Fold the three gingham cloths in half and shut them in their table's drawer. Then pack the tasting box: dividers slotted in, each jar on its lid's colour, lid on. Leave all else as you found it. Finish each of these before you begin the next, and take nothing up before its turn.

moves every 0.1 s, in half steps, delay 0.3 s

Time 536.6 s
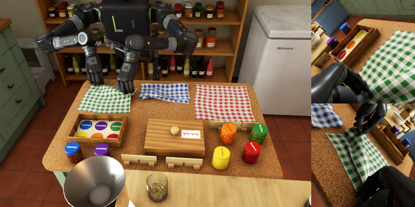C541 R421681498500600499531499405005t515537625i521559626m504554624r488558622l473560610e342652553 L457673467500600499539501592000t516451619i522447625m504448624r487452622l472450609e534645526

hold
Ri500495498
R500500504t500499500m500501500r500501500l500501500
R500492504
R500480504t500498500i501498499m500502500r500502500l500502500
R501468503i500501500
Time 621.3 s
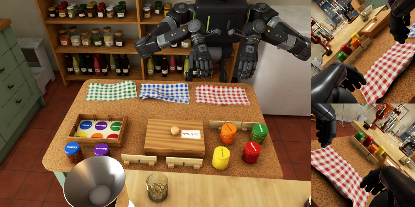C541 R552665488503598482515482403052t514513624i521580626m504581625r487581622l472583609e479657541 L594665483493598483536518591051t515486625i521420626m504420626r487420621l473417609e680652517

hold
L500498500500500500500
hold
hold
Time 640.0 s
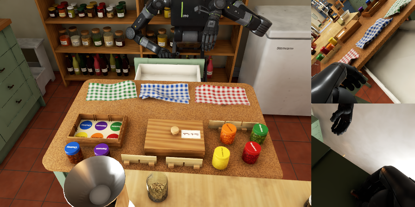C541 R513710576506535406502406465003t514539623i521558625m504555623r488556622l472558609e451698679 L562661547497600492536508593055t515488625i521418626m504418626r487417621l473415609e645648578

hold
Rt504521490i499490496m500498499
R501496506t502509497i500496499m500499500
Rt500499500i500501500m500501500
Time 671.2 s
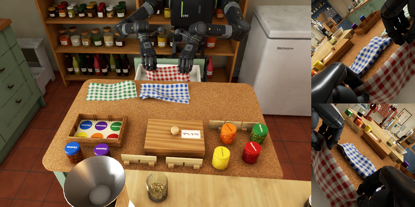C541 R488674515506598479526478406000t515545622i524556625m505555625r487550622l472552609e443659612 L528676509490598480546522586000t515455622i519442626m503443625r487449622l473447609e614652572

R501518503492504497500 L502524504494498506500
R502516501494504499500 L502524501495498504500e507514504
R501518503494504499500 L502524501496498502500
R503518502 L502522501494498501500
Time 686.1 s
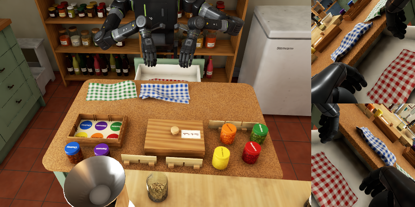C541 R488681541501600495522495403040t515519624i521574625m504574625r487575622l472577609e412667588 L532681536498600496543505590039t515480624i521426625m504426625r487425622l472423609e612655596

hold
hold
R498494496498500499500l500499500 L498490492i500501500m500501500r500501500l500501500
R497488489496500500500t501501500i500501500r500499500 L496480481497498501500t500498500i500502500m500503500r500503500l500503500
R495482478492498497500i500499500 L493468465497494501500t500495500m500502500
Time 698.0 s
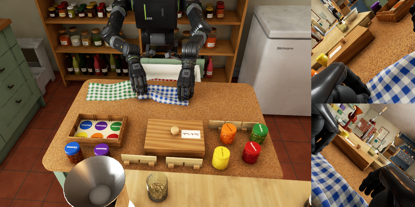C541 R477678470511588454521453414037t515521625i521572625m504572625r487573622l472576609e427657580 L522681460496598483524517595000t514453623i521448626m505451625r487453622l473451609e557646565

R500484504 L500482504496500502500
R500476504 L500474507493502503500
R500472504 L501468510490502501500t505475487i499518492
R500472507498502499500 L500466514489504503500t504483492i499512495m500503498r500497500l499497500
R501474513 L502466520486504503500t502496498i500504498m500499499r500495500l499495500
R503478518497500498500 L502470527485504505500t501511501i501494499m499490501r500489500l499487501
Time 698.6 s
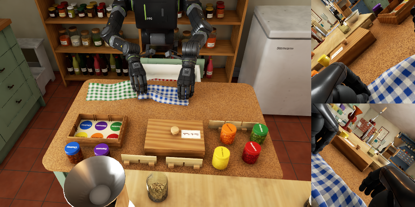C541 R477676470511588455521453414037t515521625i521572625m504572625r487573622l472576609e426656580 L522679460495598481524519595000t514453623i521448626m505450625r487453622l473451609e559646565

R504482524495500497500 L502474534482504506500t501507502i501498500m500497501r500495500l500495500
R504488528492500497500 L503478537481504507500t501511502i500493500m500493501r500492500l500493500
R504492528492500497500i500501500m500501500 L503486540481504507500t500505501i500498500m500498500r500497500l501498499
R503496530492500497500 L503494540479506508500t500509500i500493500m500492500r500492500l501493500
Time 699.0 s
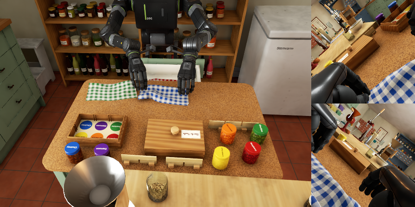C541 R478672472511588453520452415037t515521625i521572625m504572625r487573622l472576609e425656580 L522673463493596473526528592000t514455623i521446626m504447625r487447622l472445610e567649567

R504498531494500499500 L502498542474508507500t500502500i500500499m500499500r500499500l501499500
R505502534494500499500 L504500543473508509500t500506500i500495500m500495500r500495500l500494500
R507500535494500499500 L504500543476506508500t500501500i500499500m500499500r500499500l500498500
R507502535 L502502542484504507500t500507500i500493500m500493500r500493500l500493500
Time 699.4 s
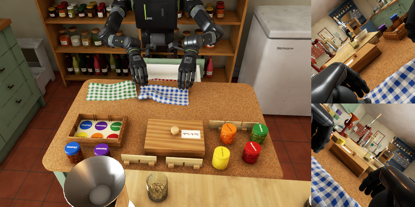C541 R479670477513585449520448417037t515521625i521573625m504573625r487573622l472576609e421660583 L523670469488591461527541587010t515465625i521441626m504441626r487440622l472438609e579656572

R505504534 L500502538t500510500i500489500m500489500r500491500l500490500e527516521
R506510532e485514509 L500506533497502501500r500490500e523508517
R504514531 L500512531i500494500r500494500
R502514527 L500512526
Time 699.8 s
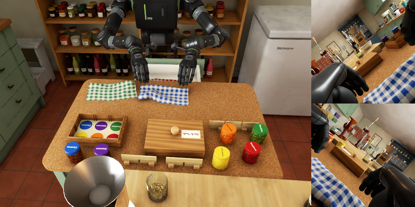C541 R480670483513583446519444419037t515521625i521573625m504573625r487573622l472576609e417665585 L523671477482584448528555579018t515470625i521436625m504436626r487436622l473433609e588664579

R502510520 L500508519
R501506513 L500504512
hold
hold
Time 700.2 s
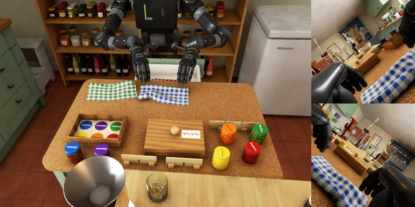C541 R481673488513583446519444419037t515521625i521573625m504573625r487573622l472576609e415668587 L523673482481583447529556578037t515479625i521427625m504426626r487426622l472424609e592666582

hold
hold
hold
hold
hold
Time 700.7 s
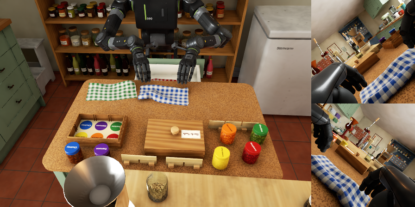C541 R481674489513583446519445419037t515521625i521573625m504573625r487573622l472576609e415669588 L524673483481583448529556578038t515479625i521427625m504426626r487426622l472424609e592667583

L496498502
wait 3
R497500501t500499499i500501500m500501500r500501500l500501500 L500500500502500501500t500501500l500499500
R498502499502500501500i500502500r500502500 L499502497503500499500t500502500i500499500m500499500r500499500l500498500
R499506494504502500500m500501500 L500506493506500499500
R498508492506502501500t500498500m500502500r500502500l501502500 L499508490507500497500t501502500i500498500m500498500r500498500l500498500
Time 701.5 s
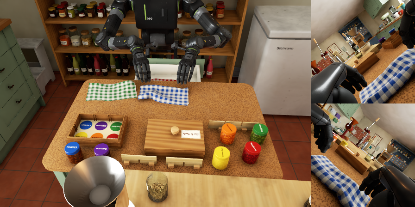C541 R481674489513583446519445419037t515521625i521573625m504573625r487573622l472576609e415669588 L523674483481583448529556578038t515479625i521427625m504426626r487426622l472424609e592667583

R499510490506502501500 L499508487507500497500
R497510489508500503500 L496508488507500497500
R499508490508500503500 L495508490507500497500t500501500
R496506491506500501500 L495508490507500497500
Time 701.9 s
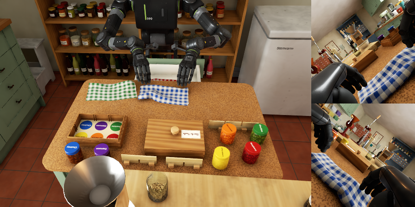C541 R481676488512585449519447417041t515519624i521575625m504575625r487576622l472577609e416668587 L523675482481585451529553580041t515481625i521425625m504425626r487425622l472422609e591666582

R498506492504500500500 L496506491507500497500
R499502494504500500500 L497504493
R499500497
L498500499
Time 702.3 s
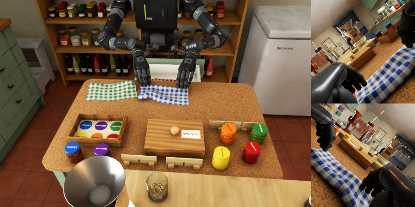C541 R481678486511587452519451415042t515519624i521575625m504576625r487576622l473578609e418666586 L523677479483587454530549582043t515482625i521424625m504424626r487424622l472422609e589665580

hold
hold
hold
hold
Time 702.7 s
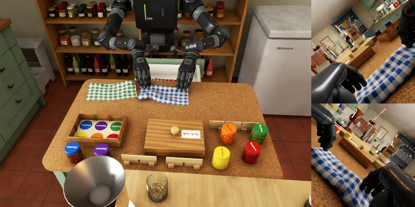C541 R481678485511588454520453414042t515518624i521575625m504576625r487576622l473578609e419665585 L523678478483588456530547583043t515482624i521424625m504424626r487424622l472422609e588664579

Rt500502500i500498500m500498500r500498500l500499500 Lt499497500i500502500m500502500r500502500l500502500
Rt501504500i500499500m500499500r500495500l500495500 Lt500495499m500502499
R497498501t501511499i500495500m500497500r500495500l500494500 Lt500488498i500506499m500504499
Rt502519496i500491499m500495499r500496500 Lt500499500i500501500m500501500
Rt500498500i500500501m500499500r500502500l500502500
Lt500505501
Ri500505501
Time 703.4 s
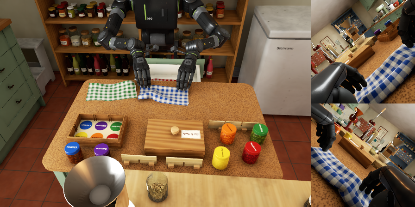C541 R481679485511588454519453414036t515523624i521573625m504574625r487572622l473574609e419665585 L523679478484588456530547583035t515477624i521427625m504427625r487426622l472423609e588664579

Rt499498501i500499500m500498501r500498500l500498500 Lt500499500i500501500m500501500r500505500l500505500
Rm500498500 L499498502t500492499i500504500m500502500r500504500l500503500
R499500502t500504500i500496499m500496500r500496500l500496500 L499500502t500496500m500504500r500504500l500504500
Rt501507499i500494499m500498499r500493500l500493500 Lt501491498i500505499m500503499
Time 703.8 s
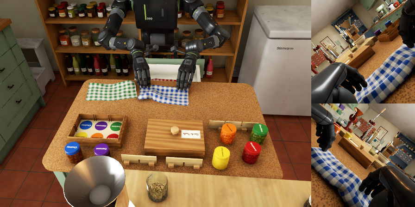C541 R481678485511588454519453414035t515522624i521572626m504573625r487574622l473575610e419665585 L523678478483588456530547583037t515479624i521427625m504427625r487426622l472424609e588664579

R499500502t500501500i500498500m500498500r500498500l500499500 L497500501t500501501i500501500m500502500
Rt500504500i500498500m500499500r500496500l500496500 Lt500495499i500503499m500501499r500505500l500505500
Rt501511498i500495499m500497500r500497500l500496500 Lt501489497i500507498m500503499l500505500
R499500502t500499500i500499500m500500501r500499500l500498500 Lt500501500i500499500m500500501r500502500l500502500
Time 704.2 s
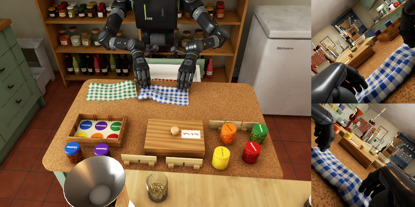C541 R481679485511588454519453414028t515526624i521568625m504569625r487569622l473571610e419665585 L523679478483588456530547583027t515473624i521431625m504430625r487431622l472428609e588664579

Rt500506498i500495499m500497499r500496500l500496500 Lt500495499i500502500m500501500r500502500l500502500
Rt499495501i500502501m500499500r500502500l500502500 L499498502t499507503i500497502m500500501r500498500l500499500
Lt500499500i500500501r500502500l500502500
Ri500502500m500501500r500499500l500500499 Lt501491498i500505499m500504499r500503500l500503500
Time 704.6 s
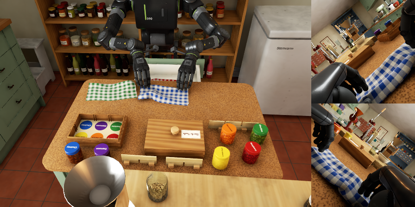C541 R481679485511588454519453414018t516533623i521564625m504567625r487565622l472566610e419665585 L523679478483588456530547583016t516466622i521436624m504432624r487435622l472433609e587664579

Rt501508498i500495498m500498499r500495500l500495500 Lt500501500i500502500m500504500r500501500l500501500
R497498501t500501500i500498500m500498500r500499500l500499500 L499500502t500497499i500503499m500501499r500502500l500502500
Rt500504499i500499500m500499500r500498500l500498500 Lt499507502i500499501m500500501r500499500l500499500
Rt501511497i500495499m500498499r500498500 Lm500501500
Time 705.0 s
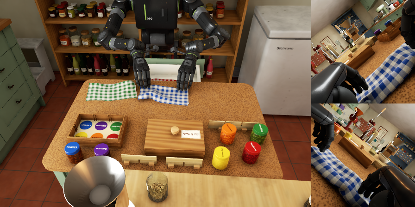C541 R481679485511588454519453414023t515529624i521565625m504567625r487566622l472567609e419666585 L523679478483588456530547583017t516466623i521435625m504433625r487436622l472434609e587664579

Rt502520494i500490497m500495499l500498500
Rt502517494m500495499l500498500 Lt500499500i500502500m500503500r500501500l501501500
R499500502t502517492i500490496m500494498r500498500l500497500 Lt500495499i500503499m500501500r500505500l501505500
Rt501513495i499490497m500495499r500497500l500497500 Lt500499500i500502500m500501500r500502500l500502500
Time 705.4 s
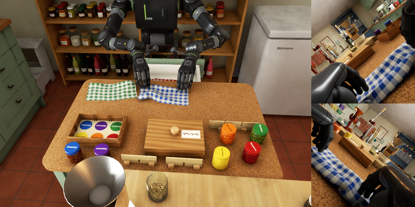C541 R481679484511588454519453414013t516535623i521562624m504565624r487562622l472564609e419666585 L523679478483588456530547583018t515469624i521436625m504435625r487436622l472434609e587664579

Rt501509497i499492498m500497500 Lt500497500i500502500r500504500l500504500
Rt500507498i499493498r500497500l500498500 Lt501492498i500505499m500502500r500503500l500503500
Rt501509496i500491497m500497499r500497500l500497500 L499498502t500499500i500502500m500504500r500501500l500501500
Rt500507497i500492498 Lt500495498i500503499m500502499r500503500l500503500
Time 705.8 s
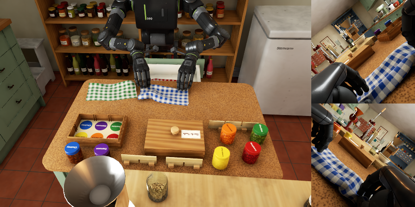C541 R481680484511588454519453414000t517544620i521558624m504560623r487559622l472561609e419666585 L523679478483588456530547583013t515467624i521439625m504437625r487439622l473437609e587664579

Rt500505498i500493498m500498499 L499500502t499503501i500499500m500501500r500499500l500499500
Rt500504499i500494499m500498500 Lt500498500i500502500m500501500r500503500l500503500
Rt501512496i499491497m501496499 Lt501490497i499505498m500503499
R499500502t502517492i499488495m501495498r500499500l501499500 Lt500500501i500501501m500503501r500501500l500501500
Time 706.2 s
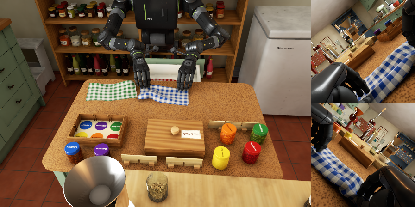C541 R481680484511588454519453414000t516544621i521558624m504559624r487555622l472558609e419666585 L523679478483588456530547583007t516463623i521442625m504440625r487442622l472440609e587664579

Rt501516493i499488495m500495498r500498500 L498498503t500495499i500502500m500502500r500502499l500502500
Rt501514494i500488496l500498500 Lt501487495i500507498m500504499r500502500l500502500
Rt501513495i500489496l500499500 Lt500504501i500499500m500501500r500499500l500499500
Rt501512496m501496499l500499500
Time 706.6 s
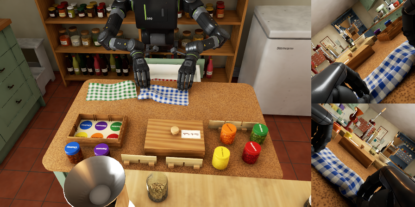C541 R481680484511588454519453414000t516544622i521557625m504558624r487555622l472557609e419666585 L523680478483588456530547583000t516458622i521445624m504442624r487444622l472442609e587665579

Rt502520491i498485494m501493498 L499498502t500504503i500503501m500503501r500506500l500506500
Rt502522489i498484493m501492497r500499500l500499500 Li500503500m500504500r500506500l500506500
R499500502t502522488i499483493 Lt500496500i500505500m500505500r500506500l501507499
Ri500482493l500499500 L497498501t500495500i500506499m500505500r500504499l501504499
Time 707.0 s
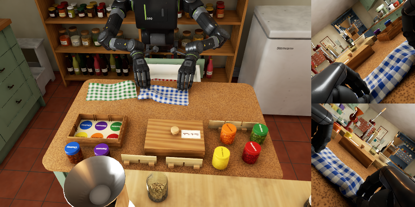C541 R481680484511588454519453414000t517544622i522557625m504558625r487553622l472555609e419666585 L523680478483588456530547583001t515460623i521444625m504444625r487444622l472442609e587665579

Rt503522488 Lt500495500m500505500
Rr500499500 Lt500495500i500506499m500505500
Rm500492497 Li500502499m500501499
Rt502523488l500499500 Lt501485494i499509496m500505497
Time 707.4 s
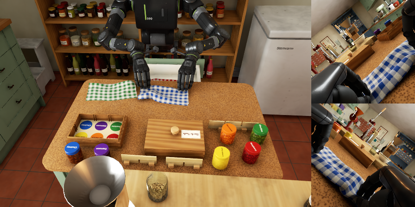C541 R481680484511588454519453414000t517544622i522558625m504557625r487552622l472554609e419666585 L523680478483588456530547583000t515459625i521448626m504449626r487451622l473450609e587665579

Lt503473488i498514494m501508495
Rt502524488m501492496 Lt505463483i497519491m501510495
Ri498482493 Lt505465484
hold
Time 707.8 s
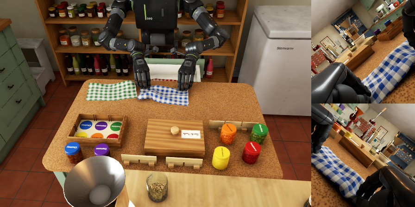C541 R481680484511588454519453414000t517544622i522557626m504557625r487552622l472554609e419666585 L523680477483588456530547583000t514459626i521451625m504452625r487452621l473451609e587665579

Rm500491496r500499500
hold
Rl500499500
hold
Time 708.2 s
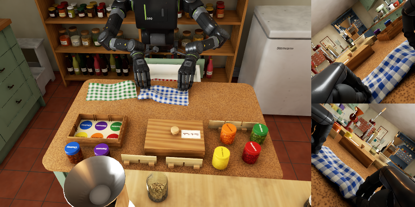C541 R481680484511588454519453414000t517544622i522557626m504557625r487551622l472553609e419666585 L523680477483588456530547583000t513452624i522451625m502453625r487452621l473451609e587665579

Ri497482492
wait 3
Lt506470485
hold
hold
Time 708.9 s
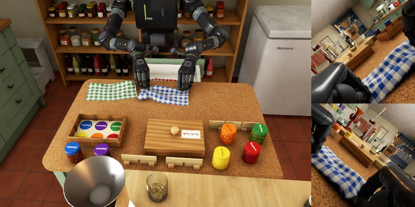C541 R481680484511588454519453414000t515544622i519557626m504556625r487551622l472552609e419666585 L523680477483588456530547583000t513452624i522451625m502453625r487452621l473451609e587665579

R498494503 L498494503
R498492503 L500490504t505477489i497515493m503507496
R498486503 L500484504t503494497i499502499m502500499r500495500l499495501
R499484502 L500482504t502502500i499501499m501499499r500498500l500498500
R499482502 L499480506t501509501i499497500m500493501r500493500l499494500
R499482502 L500482507t501505500i499500499m500497500r500498500l500497500
R499482502 L499482509t501509500i500495499m500493500r500493500l500494500
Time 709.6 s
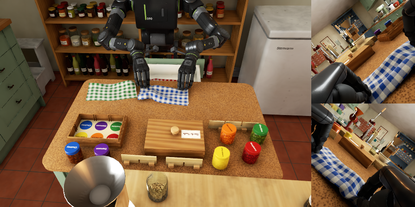C541 R481679484511588454519453414000t515544622i519557626m504556625r487551622l472552609e419666585 L523679478483588456530547583000t514453624i522448626m504451626r487450621l472448609e587664579

R498480503 L498482511t501503500i499499500m500499500r500498500l501498500
R498482503502500501500 L500482512t500507500i499494500m500493500r500493500l500493500
R498480503 L500484514497500501500t500503500i499497500m500497500r500497500l500496500
R499480502502500501500 L500486514t500508500i500492500m500492500r500492500l500492500
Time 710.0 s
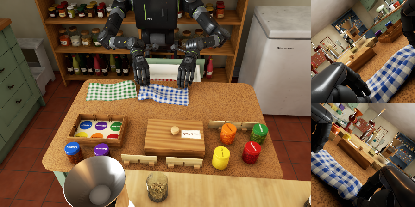C541 R481676484511588454519453414000t515544622i519557626m504556625r487551622l472552609e419664584 L523676479483588456530547583000t515461624i522445625m504445625r487445621l472443609e588663579

R501480503503500499500 L499488516497500501500t500502500i500498500m500498500r500498500l500498500
R500480504504500500500 L500488514497500501500t500507500i500494500m500494500r500494500l500494500
R500480504 L499490516497500501500t500502500i500498500m500498500r500498500l500498500
R498480503503500502500 L500494514497500501500t500507500i500493500m500493500r500493500l500493500
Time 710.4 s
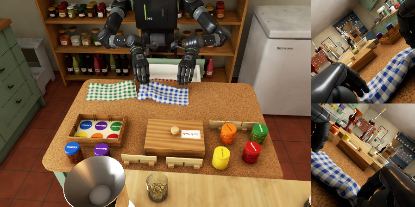C541 R481673484510589455520454414000t515544622i519557626m504556625r487551622l472552609e419662584 L523673481483588455530548582013t515467624i521439625m504439625r487438621l472436609e589663580

R498480503 L499496513497500501500t500502500i500498500m500498500r500498500l500498500
R498480503502500501500 L500498512497500501500t500507500i500493500m500493500r500494500l500494500
R500480504503500499500e500482496 L500496512497500501500t500502500i500498500m500498500r500499500l500498500
R501480503 L500496512t500506500i500494500m500494500r500494500l500494500
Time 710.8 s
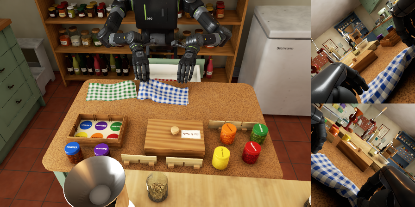C541 R481670485509590457520456412000t515544622i519557626m504556625r487551622l472552609e420660583 L523672483483587453530550581023t515472624i521434625m504434625r487433621l472431609e591664581

R498480503502500501500 L500496512497500501500t500502500i500498500m500498500r500498500l500498500
R498482503502500501500 L498498511t500505500i500495500m500495500r501495500l500495500
R498480503503500499500 L499498509497500501500t501502500i500498500m500498500r501498500l500498500
R499482502 L497496508t501504500i500497500m500497500r500497500l500497500
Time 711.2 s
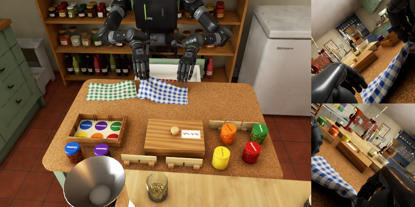C541 R481666485509590458520457412000t515544622i519557626m504556625r487551622l472552609e420657582 L524672485482586452529551581033t514477624i521429625m504429625r487428621l472426609e592664582

R498486503 L499496506
R498492503 Lt500502500
hold
hold
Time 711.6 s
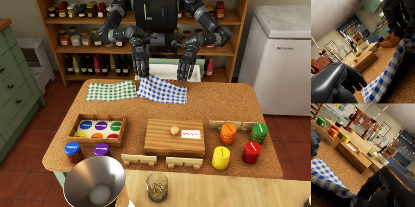C541 R481664485509591460520459411000t515544622i519557626m504556625r487551622l472552609e420655581 L524672486482585451529553580040t515481624i521425625m504425626r488425621l472423609e593665583

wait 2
L497496498503498499500t500501500i500499500m500499500r500499500l500499500
L493498493506496499500t500502500i500498500m500498500r500498500l500497500
L486498484509492496500i500498500
L484500481513490494500t500502500i500498500m500498500r500498500
